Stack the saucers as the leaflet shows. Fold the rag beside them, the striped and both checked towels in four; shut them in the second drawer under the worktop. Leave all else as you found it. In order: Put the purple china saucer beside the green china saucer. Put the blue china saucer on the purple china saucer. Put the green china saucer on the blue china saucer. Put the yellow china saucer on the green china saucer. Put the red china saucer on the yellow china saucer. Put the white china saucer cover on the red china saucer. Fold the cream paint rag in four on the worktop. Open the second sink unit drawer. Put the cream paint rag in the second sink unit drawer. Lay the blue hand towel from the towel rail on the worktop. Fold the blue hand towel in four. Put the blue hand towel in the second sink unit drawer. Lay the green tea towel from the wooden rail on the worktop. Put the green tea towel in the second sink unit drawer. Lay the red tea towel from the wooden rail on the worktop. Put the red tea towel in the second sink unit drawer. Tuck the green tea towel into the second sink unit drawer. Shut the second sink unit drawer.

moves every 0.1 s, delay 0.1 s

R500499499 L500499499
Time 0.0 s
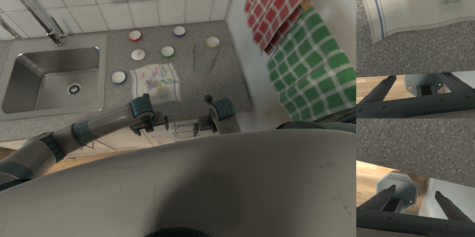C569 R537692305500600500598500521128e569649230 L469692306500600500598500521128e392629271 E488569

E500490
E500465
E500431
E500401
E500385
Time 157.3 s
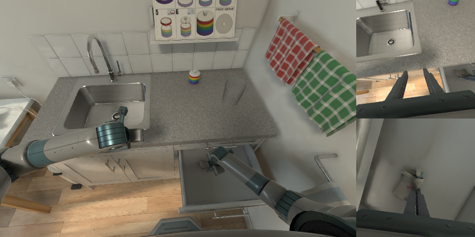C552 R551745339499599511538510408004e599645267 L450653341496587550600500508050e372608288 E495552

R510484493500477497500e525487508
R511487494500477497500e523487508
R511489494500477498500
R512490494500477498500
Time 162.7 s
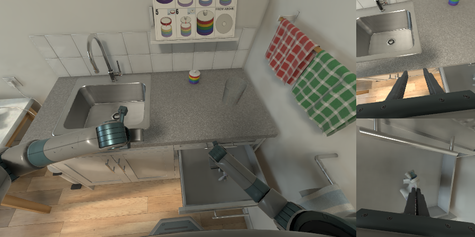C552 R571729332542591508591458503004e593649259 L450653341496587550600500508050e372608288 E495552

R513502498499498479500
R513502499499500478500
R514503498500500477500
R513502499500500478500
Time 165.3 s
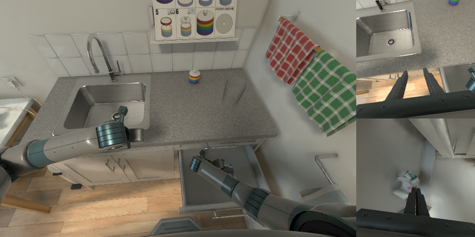C552 R579735332582557508557418504004e570651271 L450653341496587550600500509050e372608288 E495552

R491516503502500501500
R489516503502500502500
R489515503502500502500
R487515504502500503500
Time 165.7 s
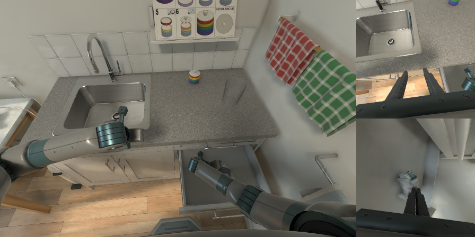C552 R576741333581558509558419502004e564651273 L450653341496587550600500509050e372608288 E495552

R487515503502500503500
R486515502502500503500
R486514501502500503500
R485513500502499504500
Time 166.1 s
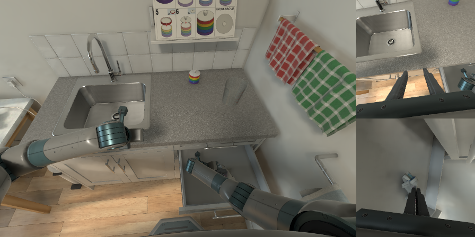C552 R571746334579560510561421500004e558650276 L450653341496587550600500509050e372608288 E495552

R485513500502499504500
R485513499502500504500
R484513499502500504500
R484512499502500504500
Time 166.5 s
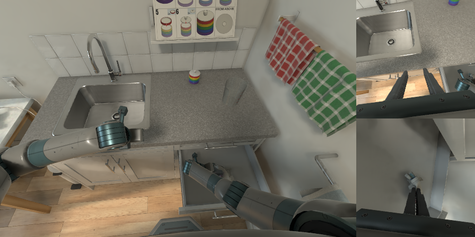C552 R566750335576563512564423499004e553650277 L450653341496587550600500508050e372608288 E495552

R483512498501499505500
R485511498501499505500
R486509498501500505500
R488507498501500504500
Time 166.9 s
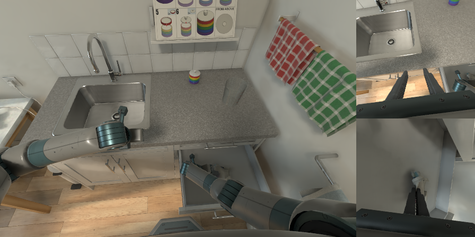C552 R561754334573567513568426499004e549649277 L451653341496587550600500508050e372608288 E495552

R491505499501500503500
R495503499
hold
hold
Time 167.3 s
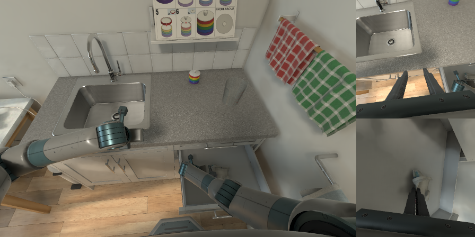C552 R558756334571569513570428498004e547649277 L451653341496587550600500508050e372608288 E495552

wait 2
R501499499500500501515
hold
R501499499500500500500
hold
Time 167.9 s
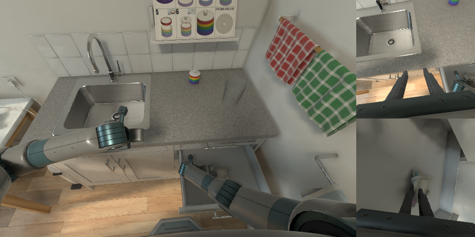C552 R558755334571569513570429498018e548649277 L451653341496587550600500508050e372608288 E495552

hold
hold
R500500499
R496496498
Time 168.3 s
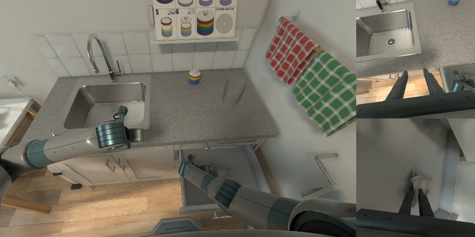C552 R558755334572569513569428498018e547649277 L451653341496587550600500509050e373608288 E495552

R491490497500500501500
R488484497500500504500
R490479499500499507500e531507485
R497477501500499512500e547508482
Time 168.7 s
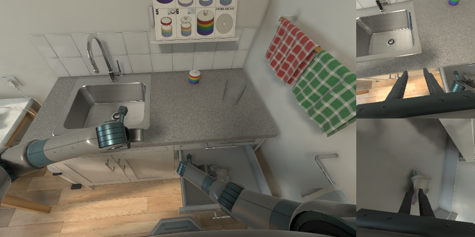C552 R555751333569571513572431498019e553651273 L451653341496587550600500508050e373608288 E495552

R504476503500498516500
R509476505499498519500
R512476506499497521500
R514478507499497521500
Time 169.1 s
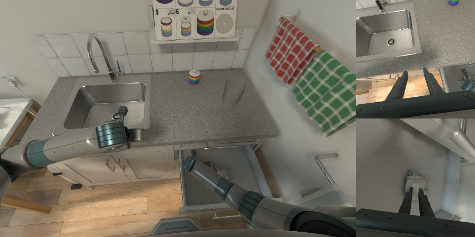C552 R556744335553584514584446501019e571653267 L450653341496587550600500508050e372608288 E495552

R516480507499497521500
R518484506499497521500
R519486507499497521500
R520489506499497521500
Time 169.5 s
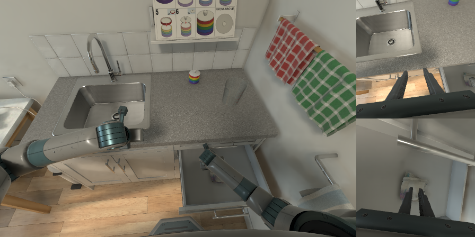C552 R562738337531594514595468504019e589650261 L450653341496587550600500508050e372608288 E495552

R520489506499498521500
R519491505500498520500
R517491505500498518500
R514493503500498515500
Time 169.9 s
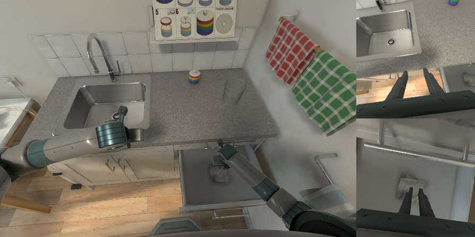C552 R568735339509599514599490507019e602646258 L450653341496587550600500508050e372608288 E495552

R511493503500499511500
R507495502500499507500
hold
hold
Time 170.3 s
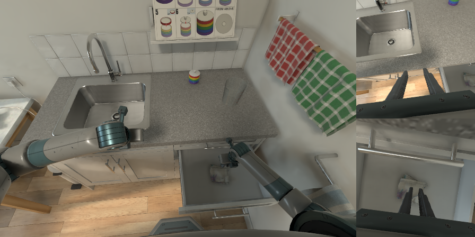C552 R570734340498599514600500509019e607643257 L450653341496587550600500508050e372608288 E495552

hold
hold
R498505498503500500508
R496512497506500500523
R494520495509500500500
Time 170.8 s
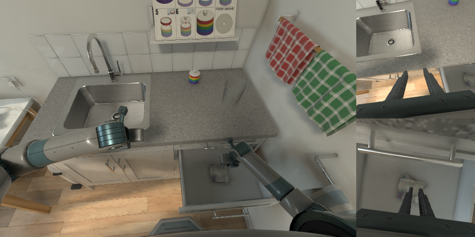C552 R570735340498599515600500509040e607644255 L450653341496587550600500508050e372608288 E495552

R493525494512501500509
R493528494512500501500
R493530494512500501500
R495530496510500501500
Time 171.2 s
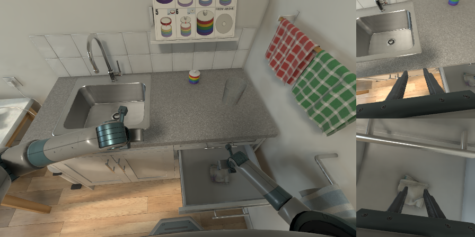C552 R568743339498596527600500508051e604647249 L450653341496587550600500508050e372608288 E495552

R495530497509500500500
R497526498507500500500
R498519498
R499510499
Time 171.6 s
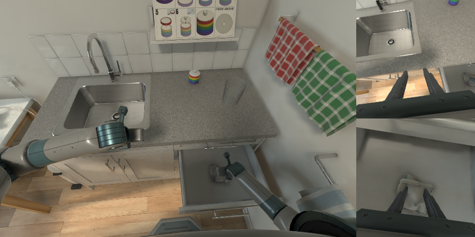C552 R567753338497593536600500508051e599649246 L450653341496587550600500508050e372608288 E495552

R500504499
hold
hold
hold
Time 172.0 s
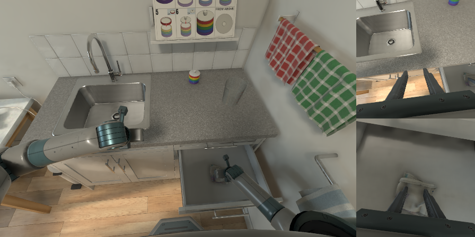C552 R567755338497593537600500508051e598649245 L450653341496587550600500508050e372608288 E495552

R500500499
R500501500
R500503500501500500500
R500504500
R500506499
R500506499
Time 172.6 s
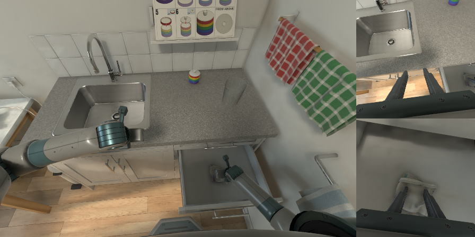C552 R567756338497593537600500508051e597650246 L450653341496587550600500508050e372608288 E495552

R500506500
R500506500
R500499499
hold
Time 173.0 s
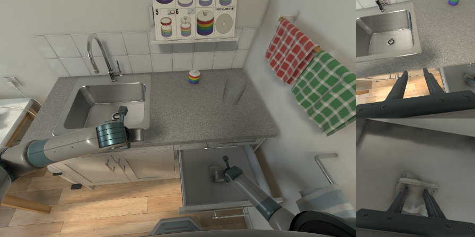C552 R567758339497593538600500508050e597650247 L450653342496587550600500509050e372608288 E495552

hold
hold
hold
hold
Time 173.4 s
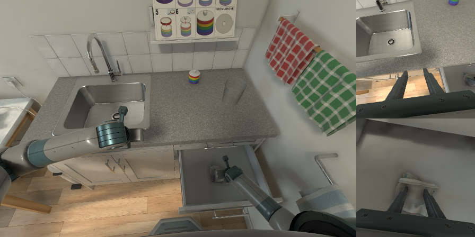C552 R567757338497593538600500508051e597650246 L450653341496587550600500508050e372608288 E495552

hold
R500500502501500501500
R499500506503500501500
R499500512504500501500
R498500516505500501500
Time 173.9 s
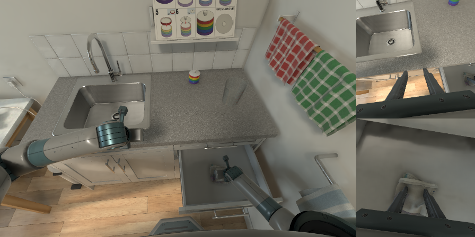C552 R566757340497592540600500508051e596650247 L450653341496587550600500508050e372608288 E495552

R498500519506500501500
R498500519507500501500
R498500520507500501500
R498500519507500501500
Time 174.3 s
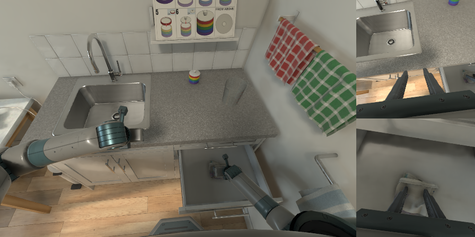C552 R566757346496589546600500508050e594651249 L450653341496587550600500509050e372608288 E495552

R499500517
R499500512504500500500
R500500507
hold
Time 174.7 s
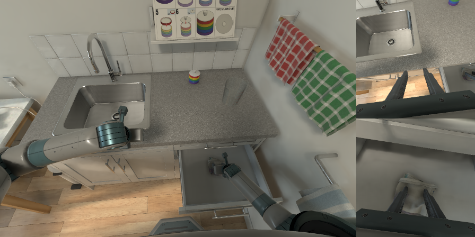C552 R566757351496586550600500508051e592651250 L450653341496587550600500508050e372608288 E495552

R500500501
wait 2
R500500502501500501500
R500500506502500501500
R499501511503500501500
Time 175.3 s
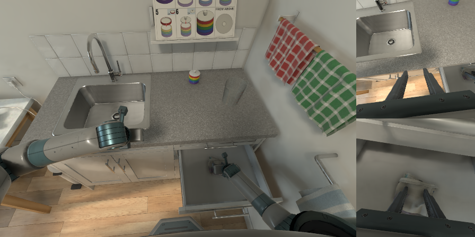C552 R566757352495586551600500509050e592651251 L450653341496587550600500508050e372608288 E495552

R498500517505500501500
R498500521506500501500
R498500523506500501500
R498500523506500501500
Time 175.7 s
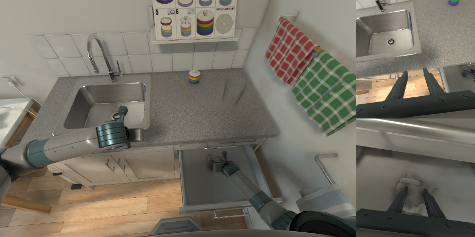C552 R565757358495583556600501509051e589652254 L450653341496587550600500509050e372608288 E495552

R498500523506500501500
R498500524506500501500
R498499524506500500500
R498499523506500500500
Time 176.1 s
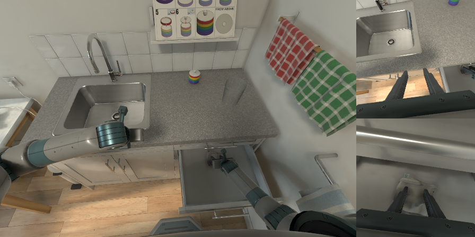C552 R564757366494579562600501509051e585652259 L450653341496587550600500509050e372608288 E495552

R498499521506500501500
R498499517505500501500
R499499514504500501500
R499500510
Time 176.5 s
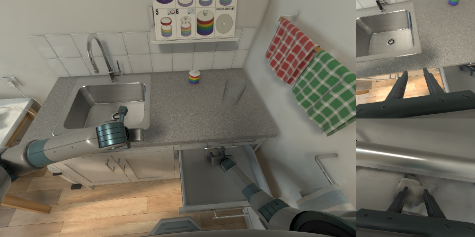C552 R564756372494575566600501509051e581652263 L450653341496587550600500508050e372608288 E495552

hold
hold
hold
hold
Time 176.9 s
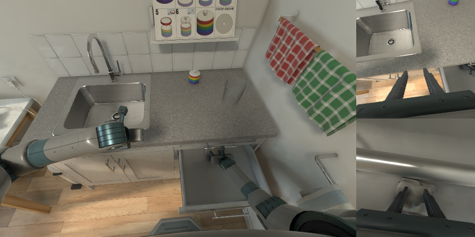C552 R564756374494574567600501509051e580652264 L450653341496587550600500508050e372608288 E495552

R500493493500500500500
R501485487
R502475478498500499500
R503469472495500499500
R503466468492500499500
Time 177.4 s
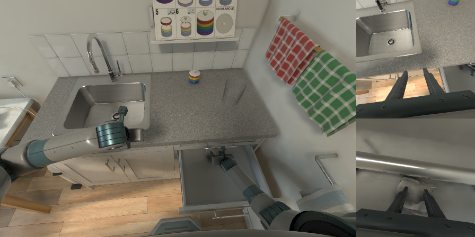C552 R564752369494575566600500509051e586652255 L450653341496587550600500508050e372608287 E495552

R502465466490500500500
R502465465489500500500
R502466465489500499500
R501472471490499499500
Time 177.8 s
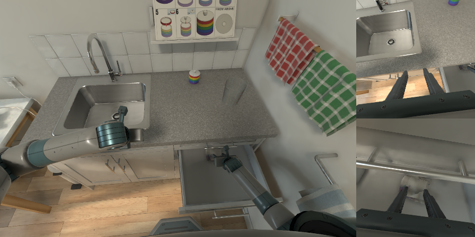C552 R565740358495582557600500508051e596650246 L450653341496587550600500508050e372608288 E495552

R501479478492499500500
R500488487
R501494493498500500500
hold
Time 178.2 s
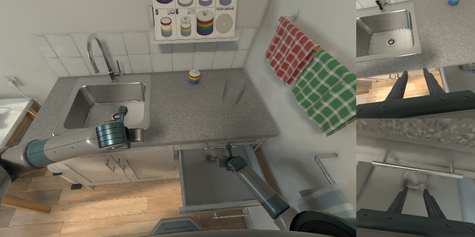C552 R565734351495586550600500509051e601648243 L450653341496587550600500508050e372608288 E495552

hold
hold
E499499
E485498
E460494
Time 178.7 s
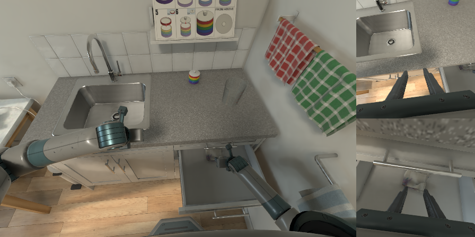C552 R564734352495586550599500510051e601648245 L449653341495587550600500510050e371608286 E494552

E427490
E395486
E370483
E353481
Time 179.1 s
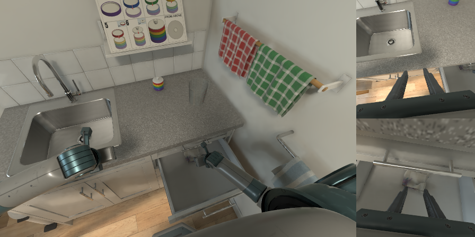C549 R513735366476586544588500547051e588649281 L411654313477587544588500547050e359609233 E472549

E347480
E351480
E366482
E391485
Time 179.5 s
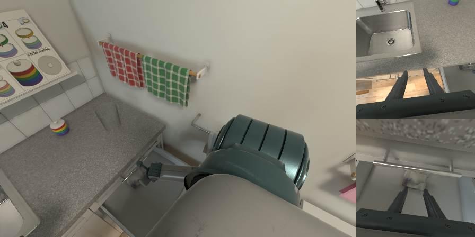C544 R428737346455586521543500590051e539651322 L378656241455587521543500590050e385611147 E435544

E424490
hold
hold
hold
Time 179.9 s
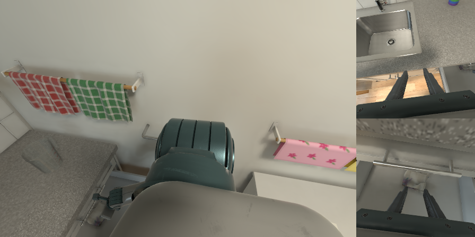C542 R400737323451586509518500598051e513652329 L379657210451587509518500598050e409612120 E420542

hold
hold
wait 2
R500492490501499502500 L498496501498503501500
R500484478502498504500 L495492502496506502500
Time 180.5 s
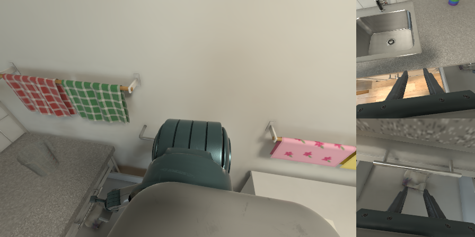C542 R399737322450586509517500599051e513652328 L379657209451587509518500598050e410612119 E420542

R501474464503497506500 L490488503494509502500
R501467456504497508500 L488486504492511503500
R501462451505496510500 L486484505491513503500
R499458451505496510500e518507472 L485483505490514504500
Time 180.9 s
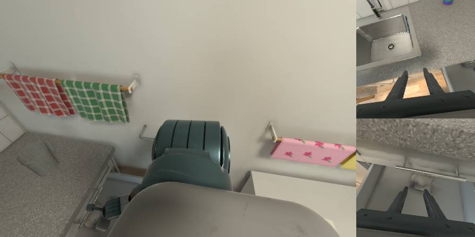C542 R399728309443582510514497599051e519654321 L375653210449586508530509595050e406608121 E420542

R498455455507494509500e513505478 L485483505490514504500
R496450460508493508500 L485483506490514504500
R494447465509492507500 L485483507490514503500
R493443469509491506500 L485482507490514503500
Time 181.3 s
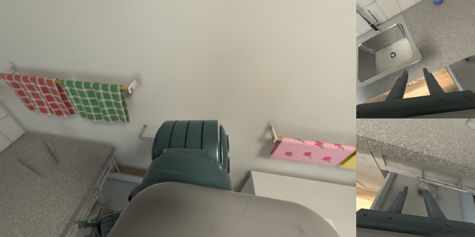C542 R398712295435575512507490599051e522656315 L369648212447584506544521587050e401602124 E420542

R493442471509491505500 L485482506490514503500
R492441472510491505500 L484482505491514504500
R490442475510491505500 L485483505491514504500
R486442477511490504500e474503500 L485483506491514504500
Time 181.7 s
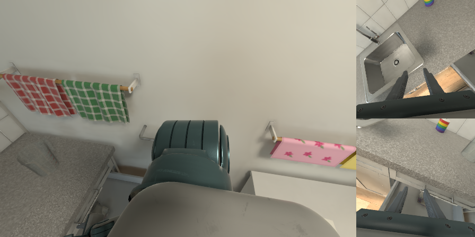C542 R395693286430570513497479598051e520657312 L364642214444583506556532576050e396596126 E420542

R480443484512488502500 L485483506490514504500
R474444489514486500500 L485483507490514504500
R470445494516485498500 L485483507490514504500
R468445496516485497500 L485482507491514503497e490478505
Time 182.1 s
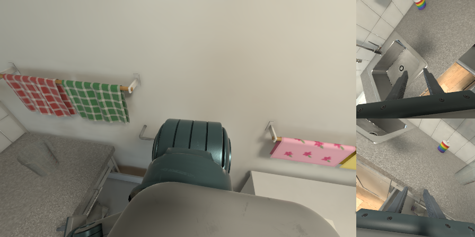C542 R387674281427567513484464592051e505657314 L359637216442581506566543562050e393590128 E420542

R467446497516485497500 L485482506491514503500e490476505
R467447498516485497500 L485482506491513504500
R469449500516485496500 L486482506490514504500
R470452501516484496500 L486482506490514504500
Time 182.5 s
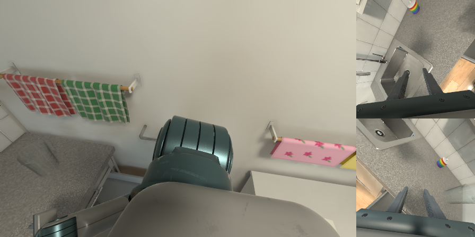C542 R376657280427567513467449579051e483653318 L354631218440579506572551546047e390582130 E420542

R472455503516484495500 L485482507490514504500
R473457505515484495497 L485483506490514504500
R473458505515484494500 L485483507491514504500
R473458505515484494500 L486483506491514503500
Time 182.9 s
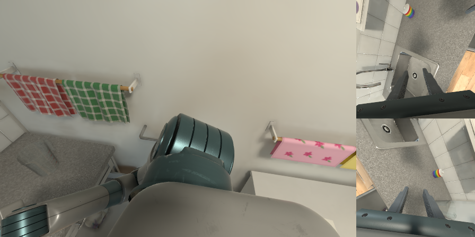C542 R367643282429569512451439562048e464645323 L348626220437578508576559527047e388576131 E420542

R473458505515484494500 L485482506491514503500
R474458505515484494500 L486482506490514504500
R474458505515484495500 L486482507490514504500
R474459505515484495500 L486483507491513504500
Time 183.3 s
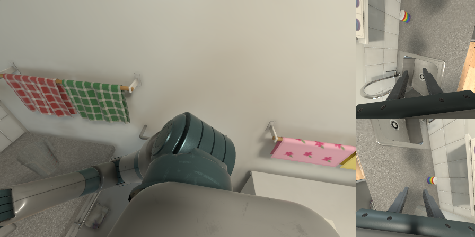C542 R358629283432572512437433540048e447632328 L343621222436576509577564508047e387570131 E420542

R476462505514485495500 L487484507492513503500
R479465505512487495500 L488485505492511503500
R483472504510489496500 L491488504493509503500
R487478503507491497500 L494490503495507502500
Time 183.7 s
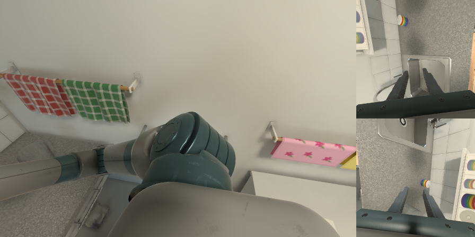C542 R350618285434574512428433519048e435620330 L339616224434575511574566492047e386565132 E420542

R493486502 L497493502497505501500
hold
R500497500501499500500 L500498501
hold
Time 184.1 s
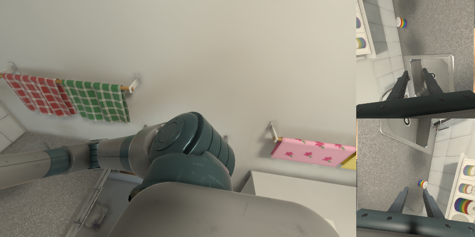C542 R348615285435575511426434513048e432616331 L338615225434575512573567487047e386563132 E420542

R501499500
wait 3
R502499500 L502499501
R503499500
hold
hold
